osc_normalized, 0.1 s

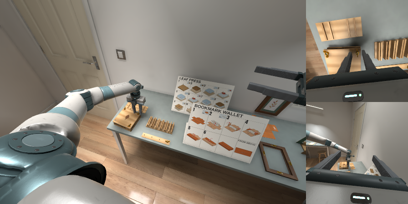R 658 -60 575, 11 99 -10, 99 -11 0, 128. L 620 505 73, 0 0 -100, 25 -97 0, 40. Base. Camera 126 46 833, 60 39 -70, 54 -84 0

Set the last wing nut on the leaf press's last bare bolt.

[0.000, 0.000, 0.000, 0.000, 0.000, 0.000, -1.00, 0.001, -0.001, 0.009, -0.005, -0.006, 0.326, 0.37, 0.000, 0.000, 0.000]
